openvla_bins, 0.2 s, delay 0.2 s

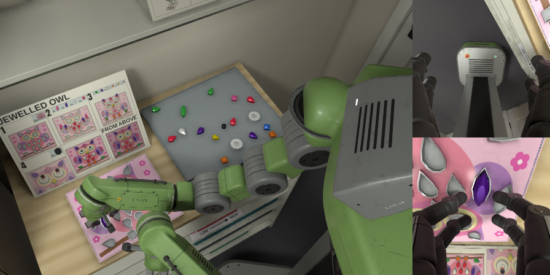R -330 240 1229, -17 39 91, -82 46 -35, 33, tips 18 -26 147, 18 23 147, -18 23 147, -18 -23 146. L -122 345 1067, -5 54 84, 11 -83 54, 126, tips 18 74 147, 18 -74 147, -18 -74 147, -18 74 147. Base. Camera 1224, 5 -54 -84

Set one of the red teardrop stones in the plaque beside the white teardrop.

149 110 141 128 111 96 61 128 128 128 128 128 128 128 128 128 128 128 128 128 128 128 128 128 128 255 128 128 128 128 128 128 128 128 128 128 128 128 128 128 128
